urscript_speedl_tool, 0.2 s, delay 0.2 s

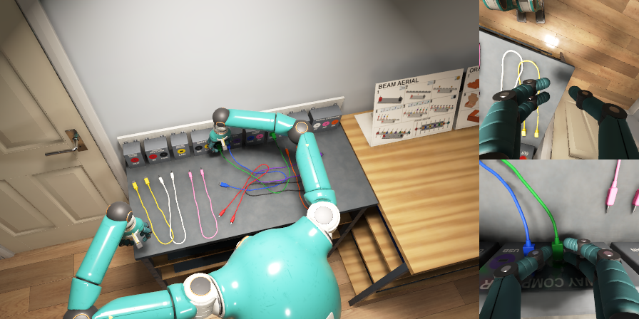R -63 1312 874, -8 99 8, -95 -5 -32, 16, tips 0 -19 145, 12 14 146, -12 14 146. L -335 1237 430, 0 100 1, -85 1 -53, 27, tips 0 23 146, 12 -21 147, -12 -21 147. Base. Camera 1384, 2 85 53, 100 -2 0

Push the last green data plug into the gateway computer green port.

speedl(in_tool([0.000, 0.000, 0.000, 0.00, 0.00, 0.00]), a=5) # right
rq_move(216) # right
set_thumb([0.000, 0.008, 0.000]) # right
set_index([0.000, 0.011, 0.000]) # right
set_middle([0.000, 0.017, 0.000]) # right
speedl(in_tool([0.000, 0.000, 0.000, 0.00, 0.00, 0.00]), a=5) # left
rq_move(201) # left
set_thumb([0.000, 0.000, 0.000]) # left
set_index([0.000, 0.000, 0.000]) # left
set_middle([0.000, 0.000, 0.000]) # left
set_base([0.000, 0.000, 0.00])
